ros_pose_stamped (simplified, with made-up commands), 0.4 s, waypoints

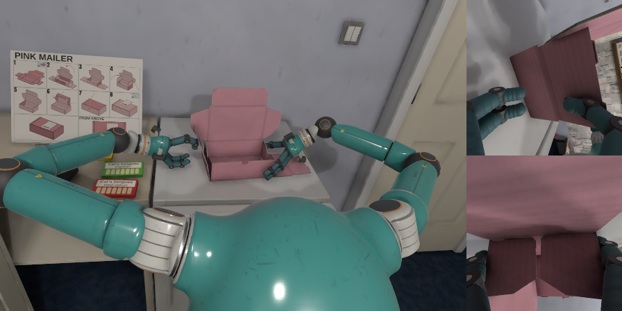R 541 -87 24, 3 80 -60, -100 3 0, 126, tips 0 -83 141, 12 75 146, -12 80 143. L 517 156 71, 20 -93 -31, -29 -36 89, 46, tips 0 32 129, 12 -31 130, -12 -31 131. Base. Camera -311 214 627, 81 -18 -55, -15 -98 11
right_pose: {position: {x: 0.5414, y: -0.0867, z: 0.0243}, orientation: {x: -0.624, y: 0.642, z: 0.309, w: 0.321}}
right_gripper: {position: 0.1261}
right_thumb: {thumb_x: 0.0000, thumb_y: -0.0830, thumb_z: 0.1409}
right_index: {index_x: 0.0115, index_y: 0.0750, index_z: 0.1461}
right_middle: {middle_x: -0.0115, middle_y: 0.0795, middle_z: 0.1432}
left_pose: {position: {x: 0.5166, y: 0.1562, z: 0.0712}, orientation: {x: 0.808, y: -0.062, z: 0.168, w: 0.561}}
left_gripper: {position: 0.0458}
left_thumb: {thumb_x: 0.0000, thumb_y: 0.0320, thumb_z: 0.1292}
left_index: {index_x: 0.0115, index_y: -0.0307, index_z: 0.1305}
left_middle: {middle_x: -0.0115, middle_y: -0.0311, middle_z: 0.1308}
base: {forward: 0.0000, left: 0.0000, turn_left: 0.000}

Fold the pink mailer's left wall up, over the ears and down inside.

right_pose: {position: {x: 0.5415, y: -0.0863, z: 0.0236}, orientation: {x: -0.623, y: 0.643, z: 0.311, w: 0.320}}
right_thumb: {thumb_x: 0.0000, thumb_y: -0.0820, thumb_z: 0.1409}
right_index: {index_x: 0.0115, index_y: 0.0761, index_z: 0.1461}
right_middle: {middle_x: -0.0115, middle_y: 0.0808, middle_z: 0.1432}
left_pose: {position: {x: 0.5191, y: 0.1371, z: 0.0724}, orientation: {x: 0.808, y: -0.061, z: 0.168, w: 0.561}}
left_gripper: {position: 0.0469}
left_thumb: {thumb_x: 0.0000, thumb_y: 0.0330, thumb_z: 0.1302}
left_index: {index_x: 0.0115, index_y: -0.0309, index_z: 0.1301}
left_middle: {middle_x: -0.0115, middle_y: -0.0316, middle_z: 0.1305}
base: {forward: 0.0000, left: 0.0001, turn_left: 0.000}
